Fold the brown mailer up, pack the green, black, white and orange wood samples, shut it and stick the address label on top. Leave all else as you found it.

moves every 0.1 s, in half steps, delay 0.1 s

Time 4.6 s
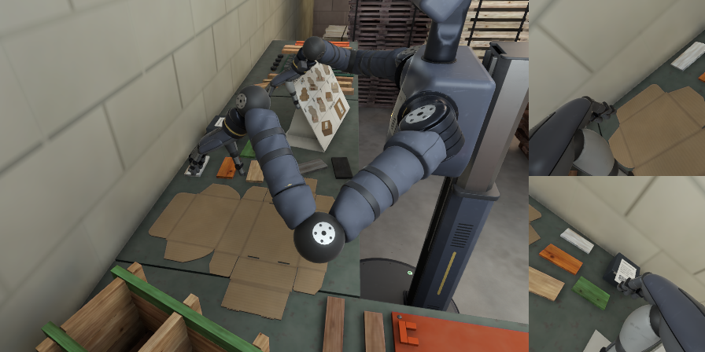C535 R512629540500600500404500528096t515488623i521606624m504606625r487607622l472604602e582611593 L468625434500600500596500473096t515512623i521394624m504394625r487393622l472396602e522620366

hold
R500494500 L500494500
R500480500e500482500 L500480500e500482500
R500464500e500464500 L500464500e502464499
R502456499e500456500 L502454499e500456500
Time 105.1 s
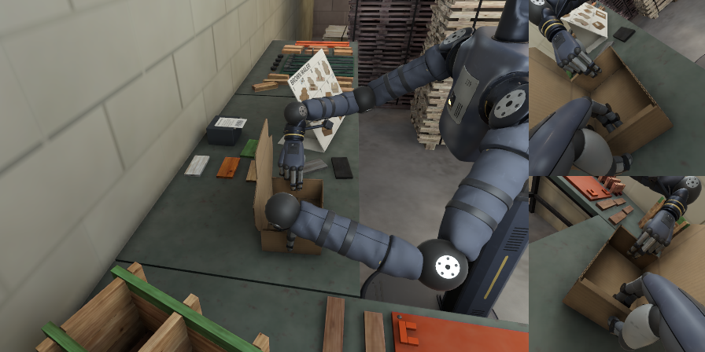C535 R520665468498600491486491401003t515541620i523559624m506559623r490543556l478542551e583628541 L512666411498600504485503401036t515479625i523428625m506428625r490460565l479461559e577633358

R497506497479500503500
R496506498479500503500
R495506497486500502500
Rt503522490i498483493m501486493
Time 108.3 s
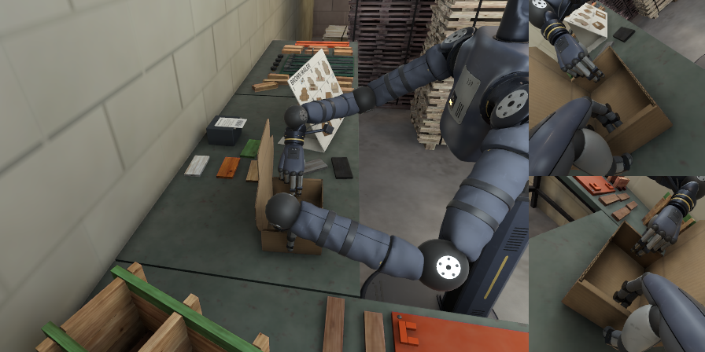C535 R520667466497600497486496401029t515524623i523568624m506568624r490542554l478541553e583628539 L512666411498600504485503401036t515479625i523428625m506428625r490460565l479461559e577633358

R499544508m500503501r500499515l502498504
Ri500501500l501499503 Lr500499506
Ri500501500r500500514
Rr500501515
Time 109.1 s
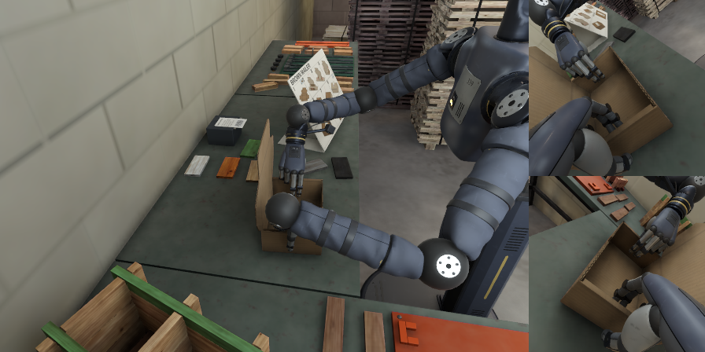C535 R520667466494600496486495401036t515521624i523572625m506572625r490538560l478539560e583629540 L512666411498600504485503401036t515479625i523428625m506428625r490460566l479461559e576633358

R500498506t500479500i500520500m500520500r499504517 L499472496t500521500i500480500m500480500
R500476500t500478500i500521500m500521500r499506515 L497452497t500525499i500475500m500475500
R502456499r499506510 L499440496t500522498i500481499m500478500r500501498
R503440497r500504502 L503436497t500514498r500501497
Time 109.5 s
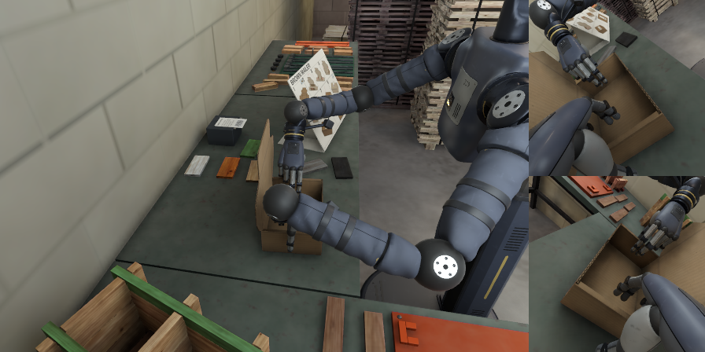C535 R520663467499600497486497401081t515499625i524595626m506594625r489542578l478539560e583627541 L512659410500600503485503401084t515502625i524403626m507404625r490459571l479461559e576631357

R505438493499502498500r501498494 L505440490i500494499r500501497
R513452460502516499500r501497492 L503462455507494499500r500500498
R518470423504530499500r500497493 L499486413516488500500r500500498
R520480404504534499500r500499496 L497496392520486499500
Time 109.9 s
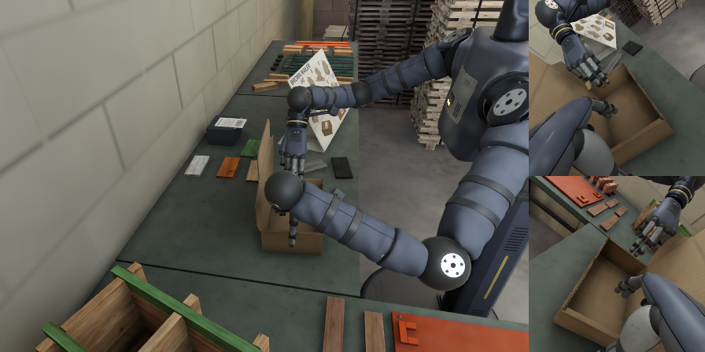C535 R522651461500600498477498403088t515495624i524598625m506598625r490541572l478539560e579623540 L513648404500600507488507401096t515512623i524394624m507394625r490460568l479461559e575627354

R518490405503534500500 L489496393520486499500
R506534434502528499500r500500498 L467496410517486498500r500499499
R495580467500520500500r500500498 L443498428516486500500
R492600488500510500500r500500498 L426500442517486498500
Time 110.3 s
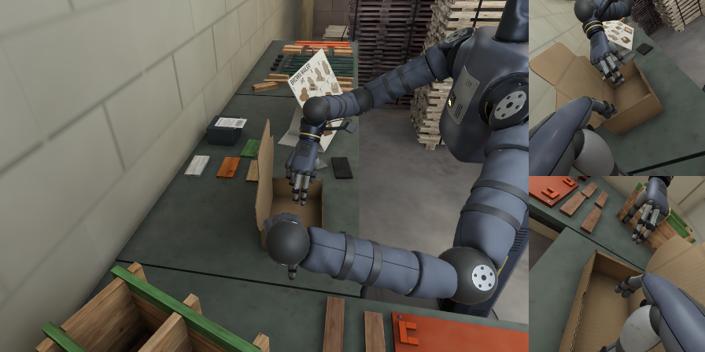C535 R525654443500600500456501410088t515495624i524598625m506598625r490541569l478539560e577625529 L508647382499598522499522402096t515512623i524394624m507394625r490460567l479461559e580624346

R497598497r500500498 L423502453514488498500
R502572499e517522498 L451502474508494501500
R503542500r500499498e510512502 L485500495501498502500
R503528503e508508501
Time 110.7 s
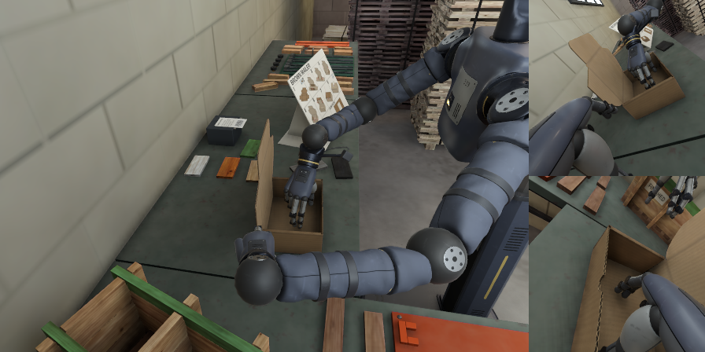C535 R524672442500600501453501412088t515495624i524598625m506598625r490541567l478539560e582632527 L495647374498595531506532405096t515512623i524394624m507394625r490460566l479461559e570618351

R501526502
hold
R501524504
Rm501502501
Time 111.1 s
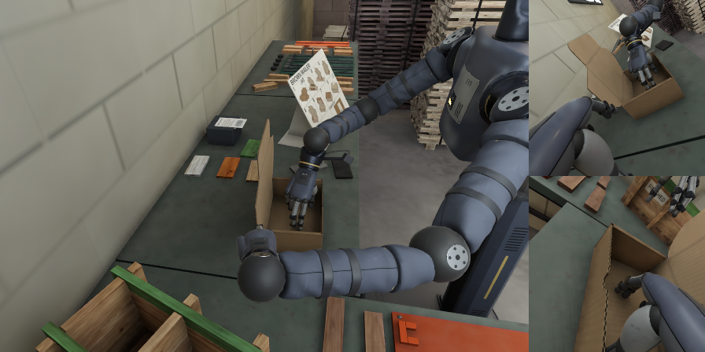C535 R524674442499600499453499412089t515494624i524598625m506597624r490540566l478539560e582633526 L496646374498595530506531405096t515512623i524394624m507394625r490460566l479461559e570617351

Rt500502501m501503502 L497504500
Rt500503501
L497502500
Rm501504502
Rt500503500 L490502504
L469502519
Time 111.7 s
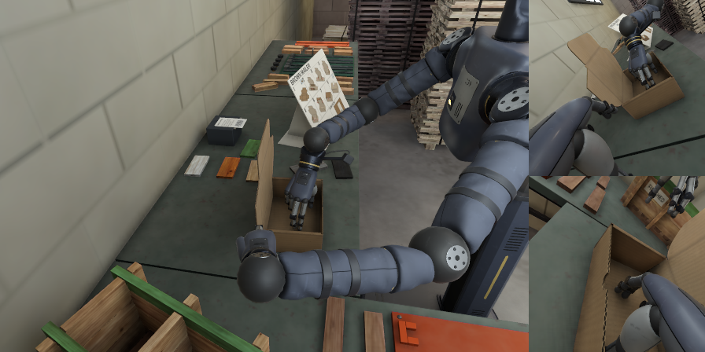C535 R524673442498600499453498412089t515494624i524598625m506597625r490540566l478539560e582633527 L496646374498595530506530405096t515512623i524394624m507394625r490460566l479461559e570618351

Rm500505501 L451502535
L443502541
L453502543
Rt500504501m500505501 L484502546
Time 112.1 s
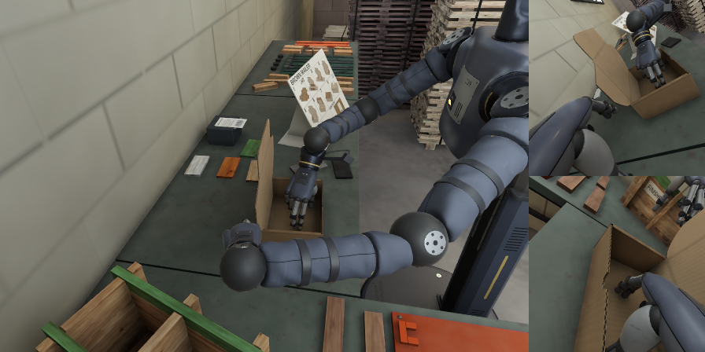C535 R524673442498600499453498412089t515494624i524598625m506597625r490540566l478539560e583633527 L487646381498595531506531405096t515512623i524394624m507394625r490460566l479461559e561613359

L514504541500498500500
L533506519503492500500
Rm500506501 L540506500506488500500
L543508492506488500500
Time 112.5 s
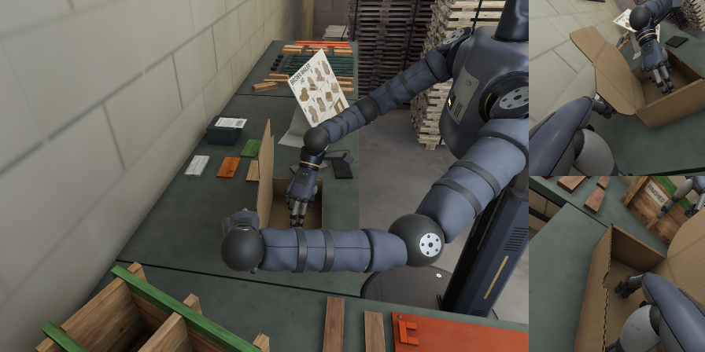C535 R524673442498600499453498412088t515495624i524598625m506598625r490540566l478539560e583633527 L488646389497595530507530405096t515512623i524394624m507394625r490460566l479461559e565619358

L547510494504484499500
L559512504504474499500i501500500e593542449
Rt500504501 L568512518503468500500e609540448
Rm500507501 L566506533500466500500e599534465
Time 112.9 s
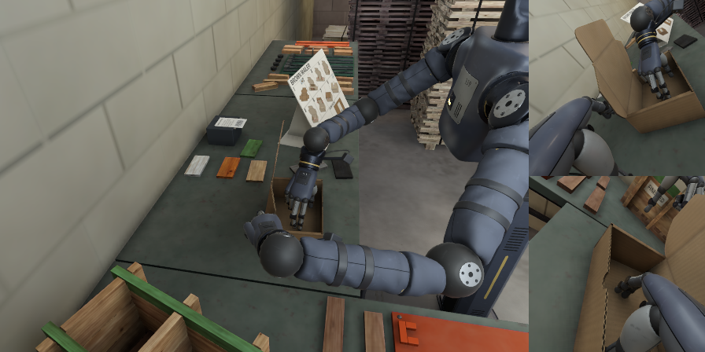C535 R524673442498600499453498412088t515494624i524598625m506598625r490540566l478539560e582633527 L500648388492594533523534409096t515512623i522394624m507394625r490460566l479461559e582629349

L552502545500466500500i504500500
L534498555502466499500
L518494558502466499500
Rt500504501m501507501 L504494560500466500500i504498499
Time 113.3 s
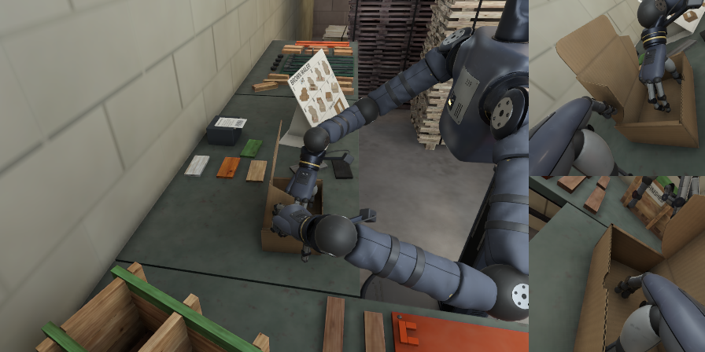C535 R524673442498600499453498412088t515495624i524598625m506598625r490540566l478539560e582633527 L512648397483594529547534418096t515512623i523396625m507394625r490460566l479461559e601635343

L496496559500468500500
Rm501508501 L495498552500472500500i502496499
L498500544500476500500
Rm500508500 L500500543500478500500i500497499m500499500
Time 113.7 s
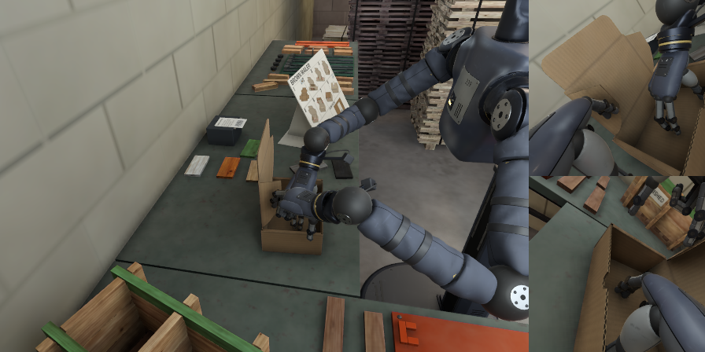C535 R524673442498600499453498412088t515495625i524598625m506598626r490540566l478539560e583633527 L513646409476594524565534432096t515512623i526395624m506394625r490460566l479461559e603639347

Rt500504500 L494502542500476500500
L478504542502470499500i499499499
L469506537502470499500m500498500
L477504522500484500500i499498499
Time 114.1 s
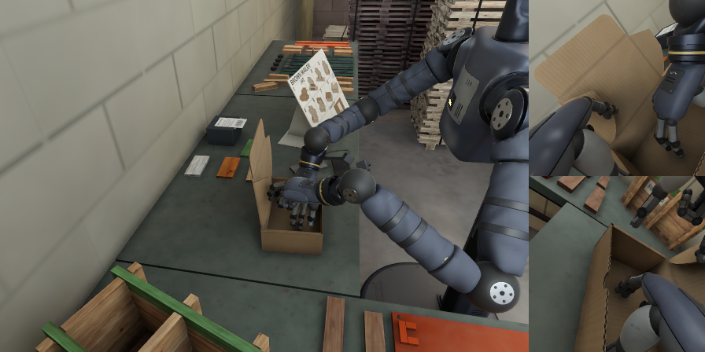C535 R524673442498600499453498412088t515495624i524598625m506599625r490540566l478539560e583633527 L512646419472594519578534447096t515512623i525396625m506395625r490460566l479461559e601645356

Rt500503501
L495504497m501496499
L495504497500500500500
Li500496499m500496499
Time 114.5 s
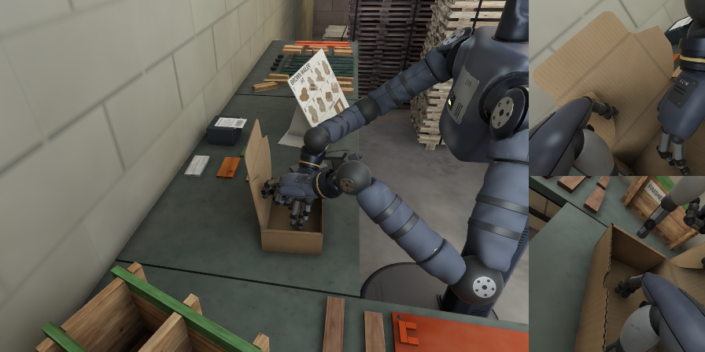C535 R524673442498600499453498412088t515495624i524598625m506599625r490540566l478539560e582633527 L510646421471594517581534453096t515512623i524398625m506395626r490460566l479461559e599648360

hold
hold
Lm500496499
Lm500495499
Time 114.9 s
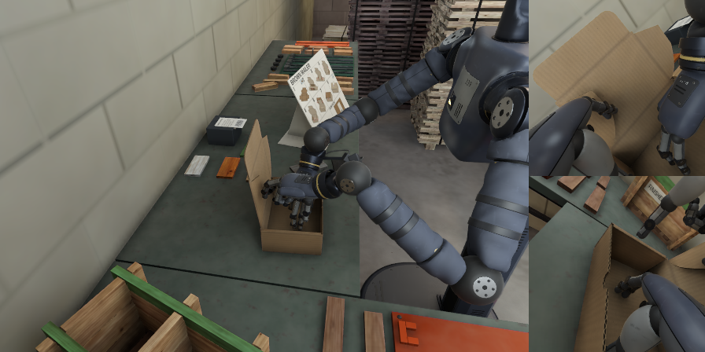C535 R524673442498600499453498412088t515495625i524598625m506598625r490540566l478539560e582633527 L510646421470594517581534453096t515512623i524394624m507395625r490460566l479461559e599648360

L502502493499504498500
L524500479496518495500e515484466
L545498466495530494500m499497500
Rt500502500 L553498460493534492500
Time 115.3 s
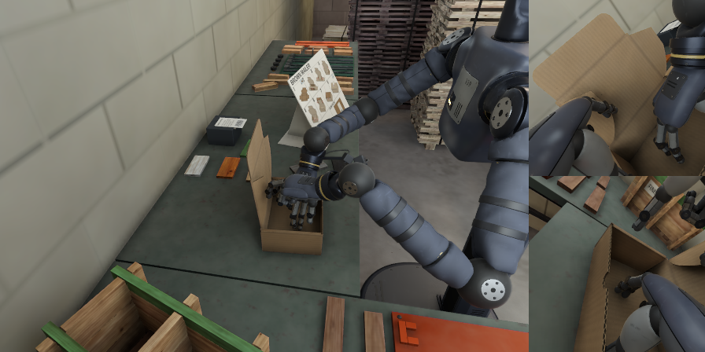C535 R524673442499600499453498412088t515496625i524598625m506598625r490540566l478539560e582633527 L514646419474595518577532445096t515512623i524394624m507391625r490460566l479461559e601646357

L553498457495536491500m499500500
L550500457495536491500m500501500
L540500460495530491500m500502500
Rm501508501 L520500477498518494500m501503500
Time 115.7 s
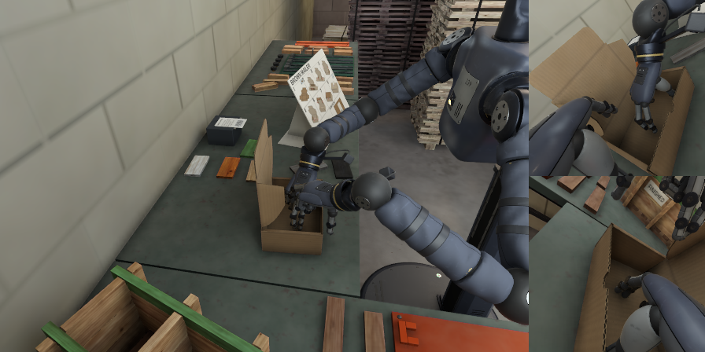C535 R524673442498600499453498412088t515495624i524598625m506598625r490540566l478539560e582633527 L526645410483597519562525425096t515512623i524394624m506391625r490460566l479461559e607636342

hold
hold
hold
hold
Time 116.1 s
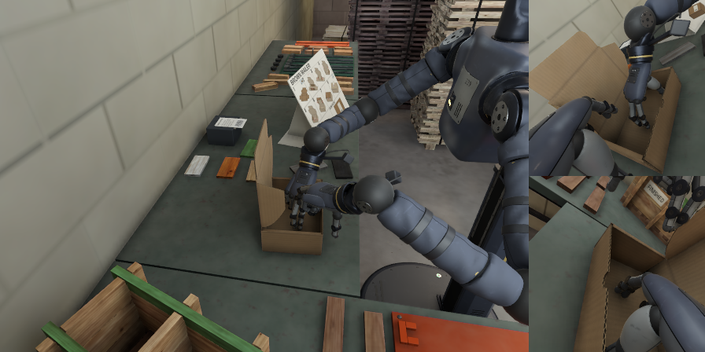C535 R524673442498600499453498412088t515495624i524598625m507598626r490540566l478539560e583633527 L528644408486597519558524422096t515512623i524394624m507394625r490460566l479461559e609633339

L495504497
Rm500509500
L495504497
hold
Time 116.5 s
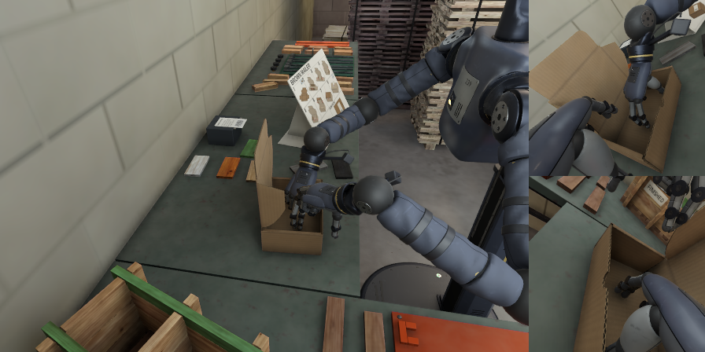C535 R524673442498600499453498412088t515495624i524598625m507598625r490540566l478539560e583633527 L528645408486597519558524422096t515512623i524394624m507394625r490460566l479461559e609633339

hold
Rt500502501
hold
hold
hold
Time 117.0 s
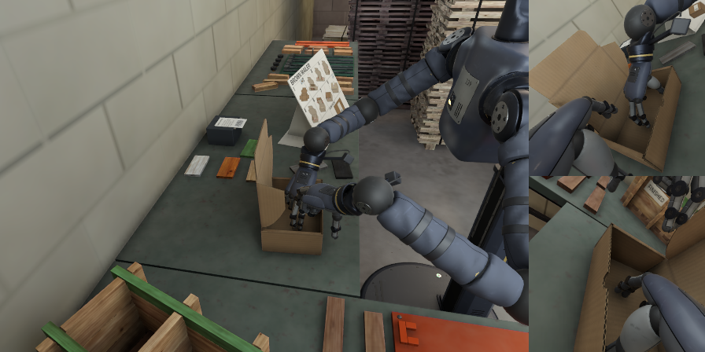C535 R524673442498600499453498412089t515495625i524598625m506599625r490540566l478539560e582633527 L528645408486597519558524422096t515512623i524394624m507394625r490460566l479461559e609633339

Rm500507500
Ri500499500m500502500
Rt500507501i500497500m500496500r500500499l501501499
Rt500512502i500494501m500492501r500500497l501500497
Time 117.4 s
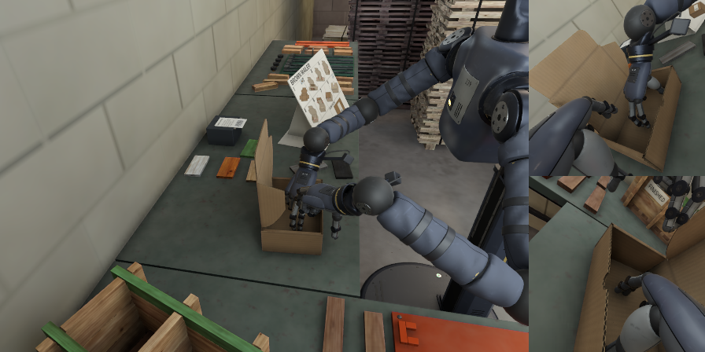C535 R524673442499600499453499412091t515494625i524598625m506603625r490540566l478539560e582633527 L528645407486597519558524422096t515512623i524394624m507394625r490460566l479461559e609633339

Rt500515502i500494501m500490501
Rt500513502i500496501m500491501r500500497l501500497
Rt500511501m500493501r500500497l501501497
Rt500509501i500498500m500495501
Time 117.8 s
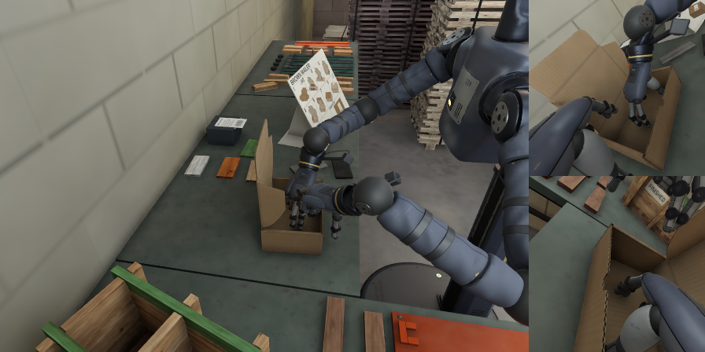C535 R524673442499600499453499412087t515496625i523595626m506600624r490540563l479539556e582633526 L528645407486597519558524422096t515512623i524394624m507394625r490460566l479461559e609633339

Rt500506501i500499500m500497501r500500497l500500498
Rt500505501r500501497l500500498
R502516506i500500501r500501498
R502486506t500501500i500503500m500500501r500500501l500500501
R500450506t501495499i500505500m500503501r500500504l500500503
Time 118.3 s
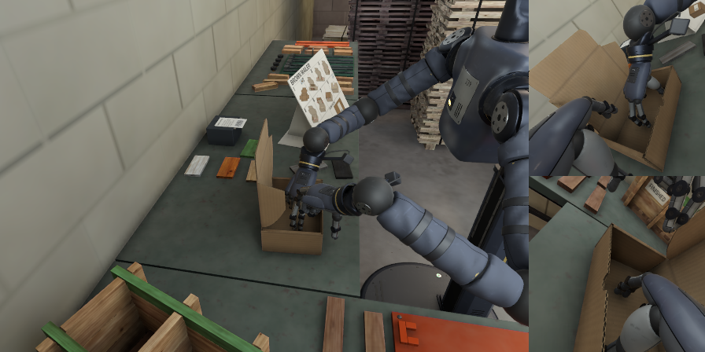C535 R524673442499600500453499412086t515497625i523596626m506600625r490540559l479540553e582633527 L528645407486597519558524422096t515512623i524394624m507394625r490460566l479461559e609633339

R500420503t500489498i500509498m500507500l500499503
R503414503500500500500m500507500r500500502l500500502
R501416502t500495499r500500502l500500502
R502426511r500500502 L498500507497502500500
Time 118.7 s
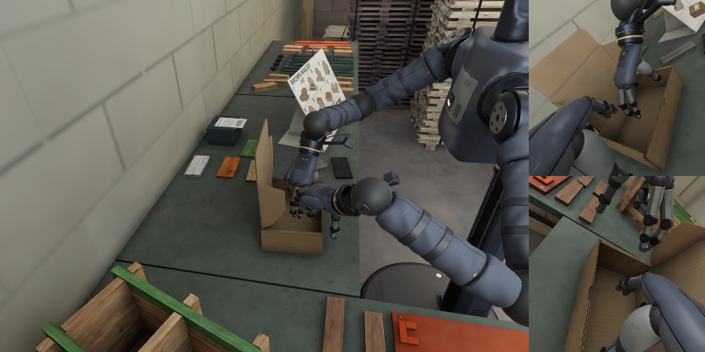C535 R524659443500600500453500412096t515489623i523604625m506605625r490540563l478539556e579628528 L527645407486597519558524422096t515512623i524394624m507394625r490460566l479461559e609633339

R508454549496502501500r500500502l500500502 L492502533492514497500
R515484588493504504500r500500502 L487504561486528493500e421500528
R518496606491504505500l501500502 L486504576483532493500e409502544
R518498606488502505500 L487506577483532493500e411502553
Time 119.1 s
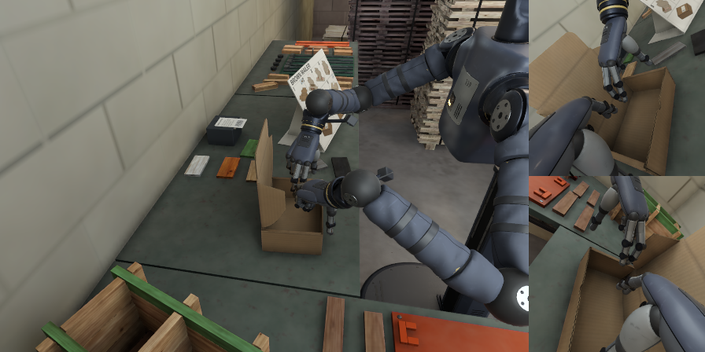C535 R526648453498600498452497413096t515488623i523606624m506607625r490540565l478539558e580626538 L526646414490598515550518415096t515512623i524394624m507394625r490460566l479461559e599633342

R519498602491502505500 L489514567483532493500e419504556
R520496599493504504500 L489530557483530493500
R514496599491504505500 L491556542488524495500
R504496600491504505500 L494578526493516498500
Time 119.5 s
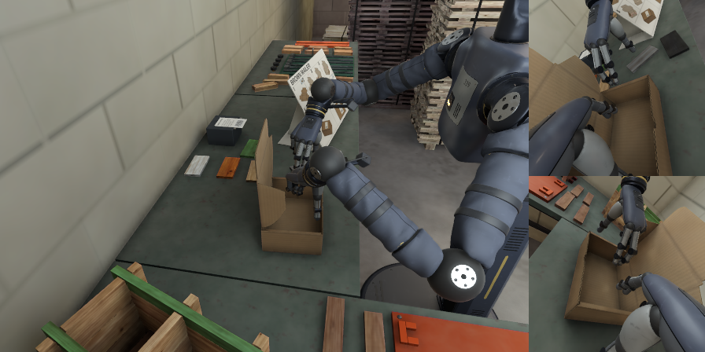C535 R530647476494599490450488414096t515488623i523606624m506607625r490540566l479539560e594628557 L523649429498600503528503404096t515512623i524394624m507394625r490460566l479461559e581634354

R482496595491504505500 L498594513
R458496586491504505500 L498594501500502500500
R440498578493504504500 L500570497
R437498565493502504500 L499540498
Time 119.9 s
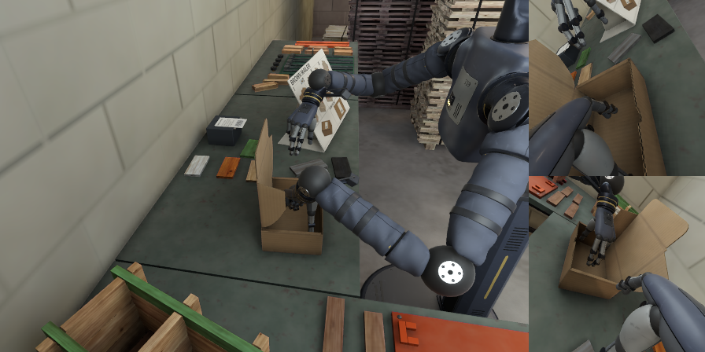C535 R526646497489598483448480417096t515488623i523605624m506607625r490540566l479539560e604625568 L523668432500600500520500402096t515512623i524394624m507394625r490460566l479461559e583638359

R460500537 L500528500
R489500512 L503524500
L503524497m499499501
Lm499498502
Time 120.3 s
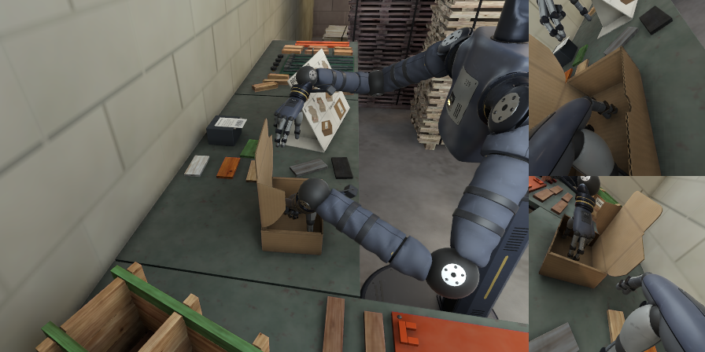C535 R517646506487597480448476418096t515488623i523605624m506607625r490540566l479539560e603624568 L522674433498600502521502402096t515512623i524394624m507395624r490460566l479461559e585640359

hold
hold
hold
R468502491 Lm499497502
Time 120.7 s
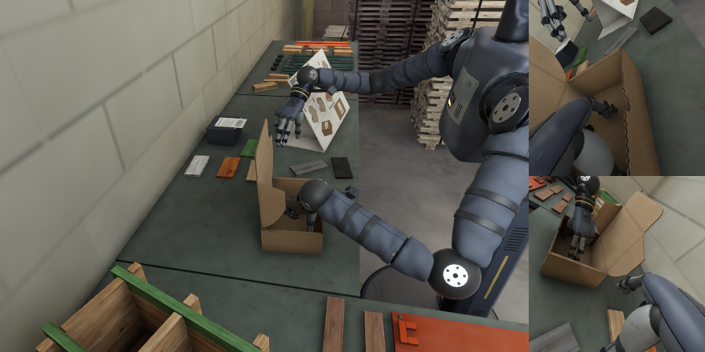C535 R517646505487597480448476418096t515488623i523605624m506607625r490540566l479539560e603624568 L522674433498600502520503402096t515512623i524394624m507395624r490460566l479461559e585640359

R439502481 Lt501500500
R431502475
R437502473 Lm499496502
R465502462 Lt501499500
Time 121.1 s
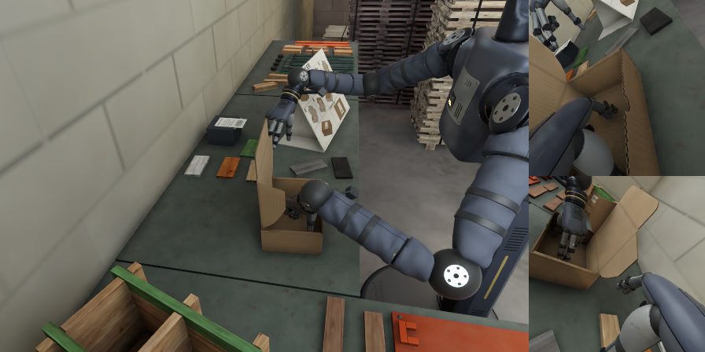C535 R508646502487597480448476418096t515488623i523605624m506607625r490540566l479539560e595623562 L522674432498600503520503402096t515512623i524394624m507395625r490460566l479461559e586640359

R494502453498502501500e487500485 Lm499496501
R517504464495502504500 Lt501499500m499495501
R532510488490500506500 Lt502497500m499495500
R538512499488500508500 Lt502496501
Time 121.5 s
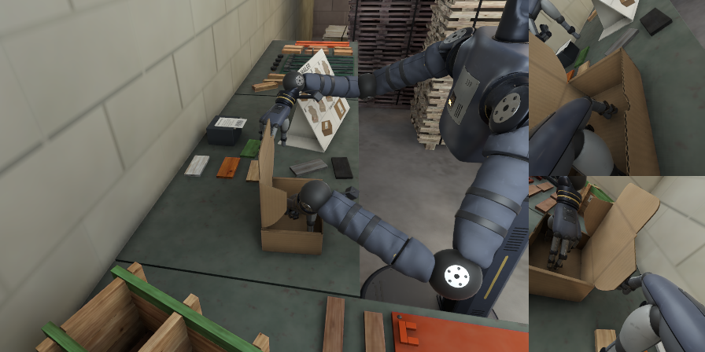C535 R505646493486597479447475419096t515488623i523605624m506607625r490540566l479539560e591624558 L522674432498600503520504402096t515512622i524394624m507394626r490460566l479461559e586640359

R539512496490500506500i501500500
R542512485493502504500 Lm498496500
R546512471497506500500
R545508454500516500500 Lm498495500
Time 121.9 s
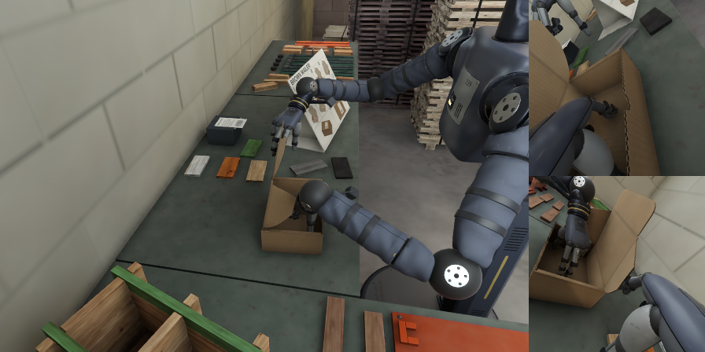C535 R515648491481594472448466422096t515488623i523606624m506607625r490540566l479539560e601629562 L522674432498600503520503402096t515512622i524394624m507394626r490460566l479461559e586640359

R537504442500528500500
R520498438499534498500i503501500
R503494436499534498500i504501499
R489492438500536500500i504502499
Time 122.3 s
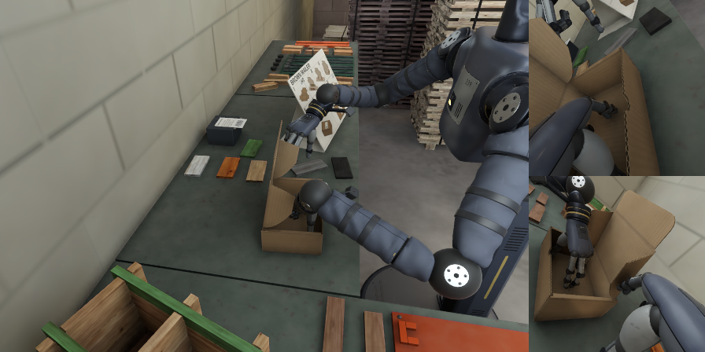C535 R523648480476594476434466434096t515488623i522604625m506607625r490540566l479539560e605635560 L522674432498600503520503402096t515511622i524394624m506394625r490460566l479461559e586640359

R480492440500536500500
R481496448502530499500i502501500
R485498455502524499500i501499501
R486500459500522500500
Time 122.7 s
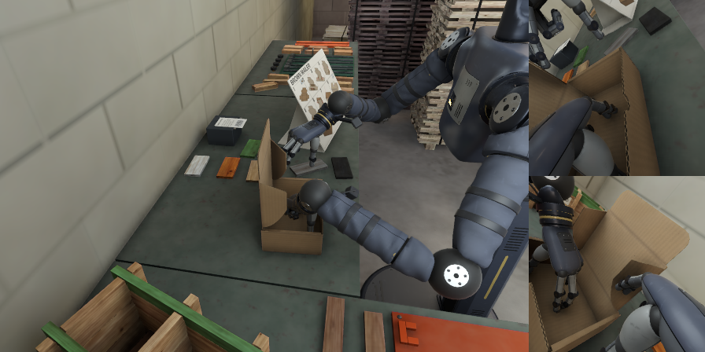C535 R521646468471594482419466453096t515488623i525604624m506606626r490540566l479539560e601642544 L522674432498600502520503402096t515511623i524394624m506394625r490460566l479461559e585640359

R483502459500524500500i500498500 Lm498495501
R467506462502530499500i499502499m501502499
R457506468502532499500i499504499
R469506482502520499500i499504499
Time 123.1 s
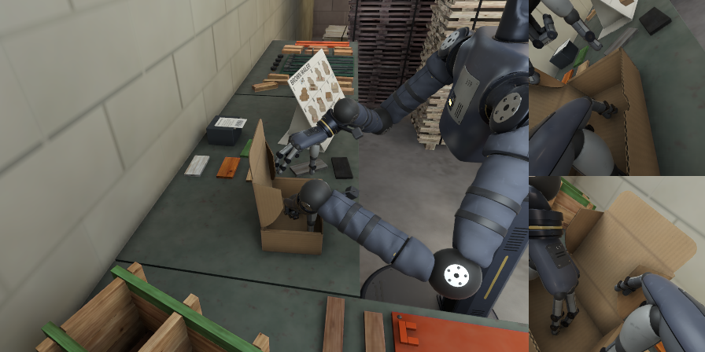C535 R517646460468594488411466469096t515488623i525602625m506604626r490540566l479539560e598646530 L523674432498600502520503402096t515511623i524394624m506394625r490460566l479461559e586640359

R485504495m501504499
L501524502493498495500m498495500
R494504502500500500500m501504499
Rm500505500
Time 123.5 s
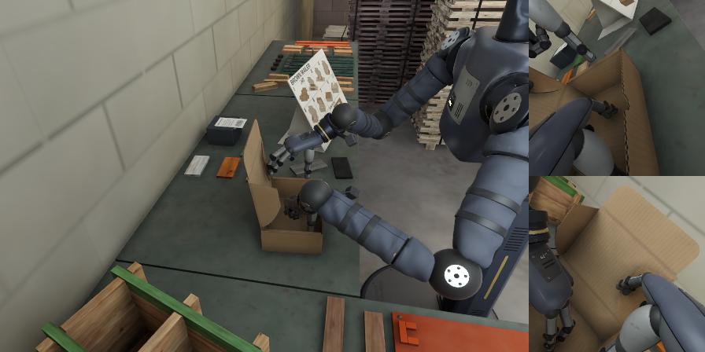C535 R514646457467594492409466477096t515488623i524606624m507604625r490540566l479539560e596646524 L523674432498600503520503402096t515510623i524394624m506393626r490460566l479461559e586640359

R496502501
hold
Rm500504499
Rm500504499 Lm499496500
R498502501500498500500 Lt503498500
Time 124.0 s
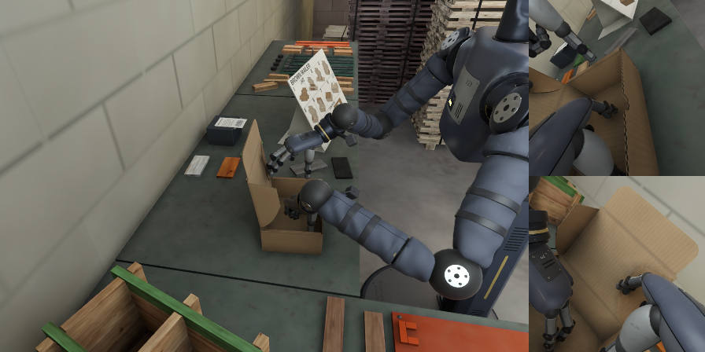C535 R514646457467594492409466477096t515488623i524606624m507606626r490540566l479539560e596646524 L523674432498600502520503402096t515510623i524394624m506393626r490460566l479461559e586640359

R522500507502484496500e505496533
R550498515503472492500e508490562
R561498524503466492500e513488570 Lt503497501
R562498526502464490500
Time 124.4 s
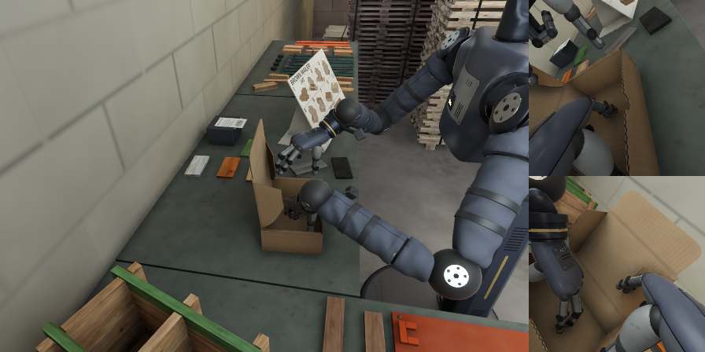C535 R522646459471595489412469464096t515488623i524606624m507609625r490540566l479539560e597645531 L523674432498600502520503402096t515510622i524394624m507393625r490460566l479461559e585640359

R559498528504464489500m499500500
R553498528505468490500m500499500 Lm498496500
R531498518502480493500m500497500
R508500506
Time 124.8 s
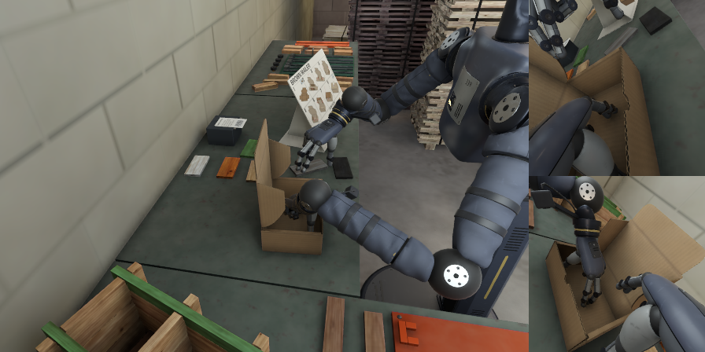C535 R535645465480597486422475443096t515488623i524606624m506609625r490540566l479539560e601642545 L523674432498600502520503402096t515511622i524394624m506393625r490460566l479461559e585640359

hold
hold
hold
hold
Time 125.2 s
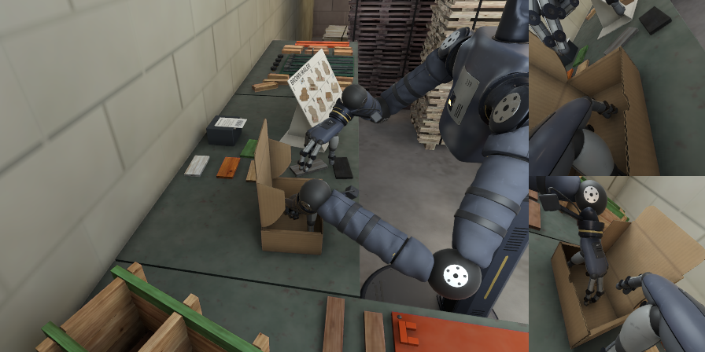C535 R536644465481597486422476442096t515488623i524606624m506607625r490540566l479539560e601642546 L523674432498600502520502402096t515511623i524394624m506393625r490460566l479461559e585640359

Lm498497501
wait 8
Lm498497502
hold
hold
hold
hold
Lm499497500
hold
hold
hold
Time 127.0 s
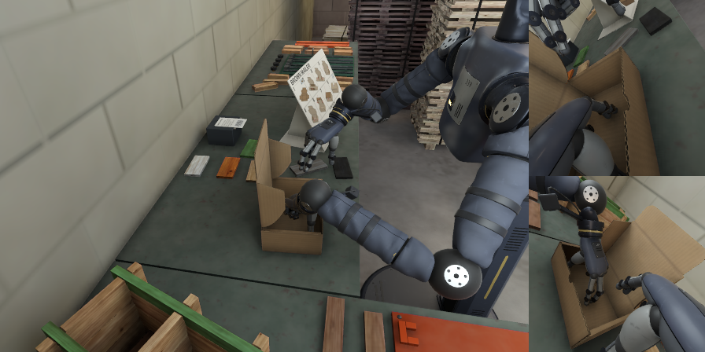C535 R536645465481597485422476442096t515488623i524606624m506607625r490540566l479539560e601642546 L523674432498600502520503402096t516511623i524394624m506394625r490460566l479461559e586640359

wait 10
Lm498497500
hold
R497504503t500502500i500495501m500496500 L501520502
R513508521502512496500t500510501i500491501m500488500 L501486504
R532512546502526490500t500509502 L501440507
R545512559504534489500t500507501i500494500m500494500 L501400510t499502500m501501500
